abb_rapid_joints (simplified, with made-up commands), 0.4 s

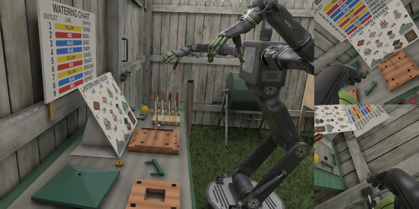R joints 93 81 -92 108 100 -25 -33, 538 -321 1093, 55 6 -83, 57 70 43, 96, tips 15 -12 123, 21 106 124, 4 106 125, -13 107 122, -28 104 102. L joints 52 90 -13 90 90 -92 0, 389 543 1210, 0 0 -100, -100 0 0, 96, tips 15 12 123, 21 -106 124, 4 -106 125, -13 -107 122, -28 -104 102. Torso joints 450. Base. Camera 648 1446 1271, -2 -97 -26, -100 0 4
T_ROB_R: MoveAbsJ [92.8,81.2,-91.7,107.7,100.4,-25.3,-33.4], v10, fine, tool0;
T_ROB_R: g_MoveTo 96.0;
T_ROB_R: Set_thumb [15.0,-12.1,123.1];
T_ROB_R: Set_index [21.1,105.7,124.2];
T_ROB_R: Set_middle [4.0,106.3,125.3];
T_ROB_R: Set_ring [-12.5,106.7,121.6];
T_ROB_R: Set_little [-28.2,104.4,102.2];
T_ROB_L: MoveAbsJ [52.1,89.9,-12.8,89.7,89.9,-92.3,-0.2], v10, fine, tool0;
T_ROB_L: g_MoveTo 96.0;
T_ROB_L: Set_thumb [15.0,12.0,123.1];
T_ROB_L: Set_index [21.1,-105.6,124.2];
T_ROB_L: Set_middle [4.0,-106.2,125.3];
T_ROB_L: Set_ring [-12.6,-106.9,121.5];
T_ROB_L: Set_little [-28.1,-104.4,102.2];
Set_torso [450.3];
Set_base [0.0,0.0,0.0];

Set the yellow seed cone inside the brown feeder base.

T_ROB_R: MoveAbsJ [92.2,80.2,-91.5,105.5,107.8,-38.7,-13.1], v150, fine, tool0;
T_ROB_R: Set_thumb [14.9,-12.0,123.1];
T_ROB_R: Set_ring [-12.6,106.7,121.6];
T_ROB_R: Set_little [-28.2,104.3,102.2];
